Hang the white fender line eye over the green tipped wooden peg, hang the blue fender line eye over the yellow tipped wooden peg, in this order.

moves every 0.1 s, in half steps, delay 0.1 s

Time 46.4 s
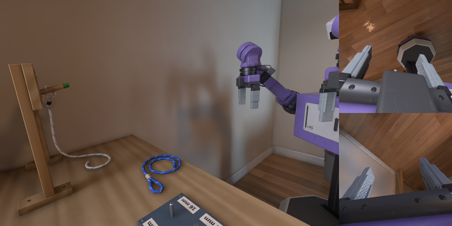C512 R584540431500600500505500400094e631508496 L600537341500600500495500600094e665491393

hold
Le506494491
Le518488476
Le528482462
Le528482462
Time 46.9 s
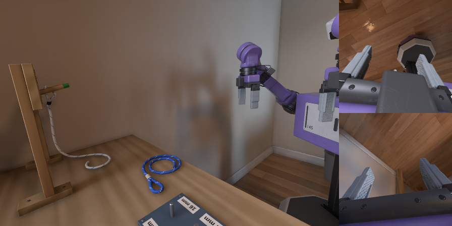C512 R584540431500600500505500400094e631508496 L600538341500600500495500600094e666490392

hold
hold
hold
hold
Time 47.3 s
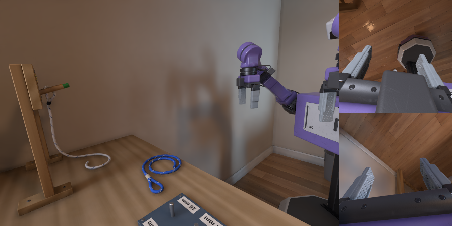C512 R584540431500600500505500400094e631508496 L600537341500600500495500600094e670488387

hold
hold
B504500505
B513500515
B524501529
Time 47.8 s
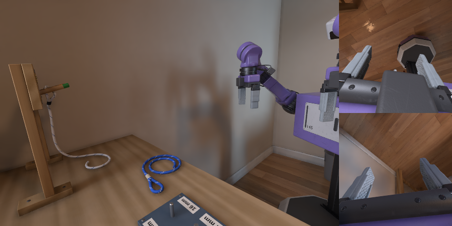C512 R583540430500600500506500400094e630508496 L600537341500600500494500600094e670488387

L495504497 B535501542
B544502552
R497502496 L499502496 B551503561
R499500496 B557504568
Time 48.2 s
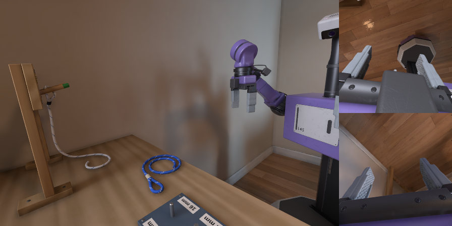C512 R570540412500600500519500402094e610508486 L598537326500600500481500598094e662488382

B562504572
B565504575
L500500500 B565505577
B564505576
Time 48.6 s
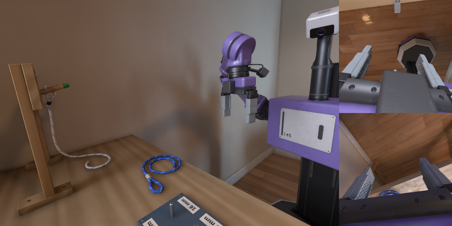C512 R552540378500600500540500408094e577508460 L599537300500600500460500592094e650488370

B561504571
B555503563
B548503556
B540502547
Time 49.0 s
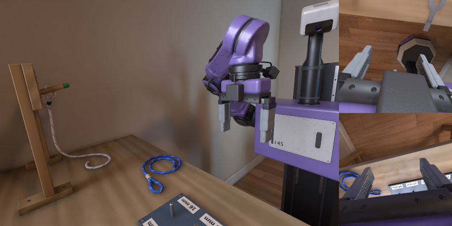C512 R543540340500600500560500420094e545508421 L605538275500600500440500580094e638488352

B530502535
L500498502 B519501523
R501498506 B508501510
L499496504
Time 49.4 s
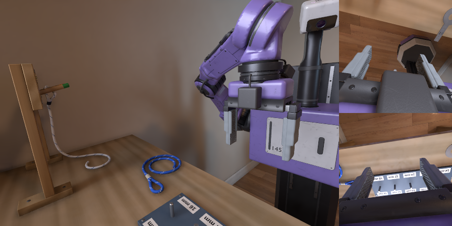C512 R541540327500600501566500425094e538508408 L609538267500600500434500575094e636488347

L499498504
hold
hold
hold
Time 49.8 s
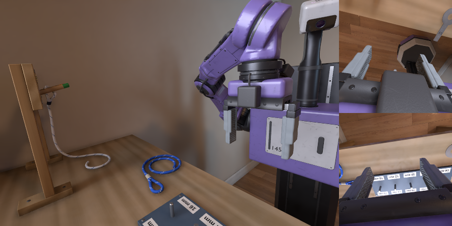C512 R542540328500600500566500424094e538508409 L609537268500600500434500576094e636488347

hold
R491498506496504499460 B500500500
R480494512491510498460
R459490522483522495460
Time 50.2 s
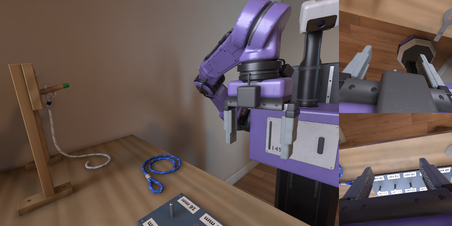C512 R541540328500600499565499424077e538508409 L609537267500600500434500575094e636488347

R439484534473532495473
R415478546462546493500
R396472556455554490500
R383468562451560487500
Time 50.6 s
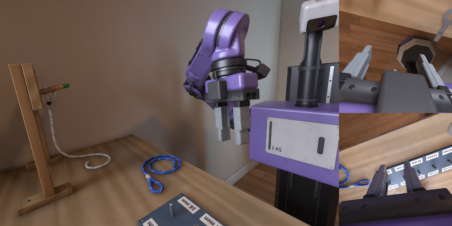C512 R530537334502598482548483414034e528510420 L609538267500600500434500575094e636488347

R378466565449562487500
R376466568449564487500
R374466568449564487500
R374464568449564487500
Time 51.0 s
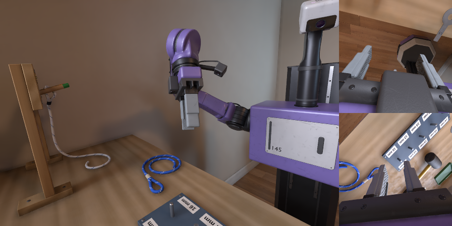C512 R509532344498589454512454412034e517519442 L609537268500600500434500575094e636488347

R372464568447564487500
R369464571447566487500
R367462573445566488500
R367462575447566487500
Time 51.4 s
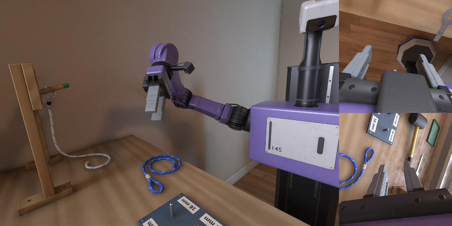C512 R487525356482571432477430433034e514529461 L609537268500600500434500575094e636488347

R370462577447564489500
R372462576447564489500
R372464578447564489500
R370464579447564487500
